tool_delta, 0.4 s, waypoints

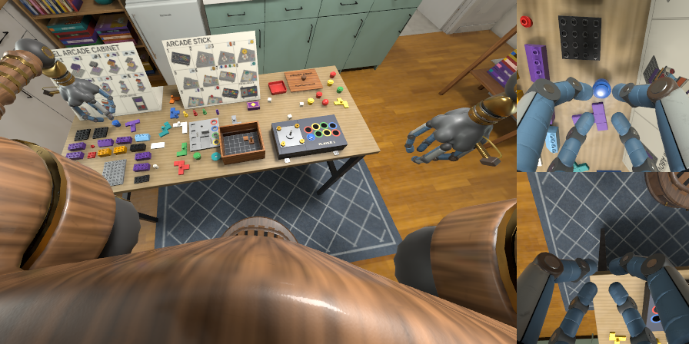R 558 522 306, 0 100 0, -77 0 63, 30, tips 0 -25 178, 25 0 179, 0 25 179, -24 0 178. L -742 640 596, 0 100 0, -84 0 54, 42, tips 0 31 179, 31 0 179, 0 -30 179, -31 0 179. Base. Camera 1521, -1 91 41, 100 1 0

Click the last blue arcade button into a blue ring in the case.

R500500500500500500499t500500500i500500500m500500500r500500500 L498497553499501500501t500500500i500500500m500500500r500500500 B500500500
